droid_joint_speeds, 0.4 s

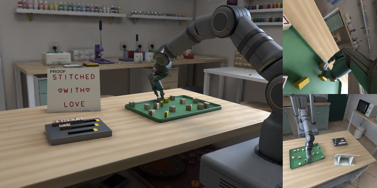R joints -2 43 -1 75 -37 31 29, 652 -43 36, -4 -30 -95, 99 -11 -1, 17, tips 13 19 104, 13 60 105, 5 36 62. Torso joints 446. Base. Camera -278 658 307, 82 -53 -22, -54 -84 1

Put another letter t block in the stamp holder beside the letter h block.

[-0.01, 0.02, -0.01, 0.00, -0.01, -0.02, 0.02, 0.79, 0.000, 0.000, 0.000, 0.000, 0.000, 0.000, 0.000, 0.000, 0.000, 0.000, 0.000, 0.000, 0.000]
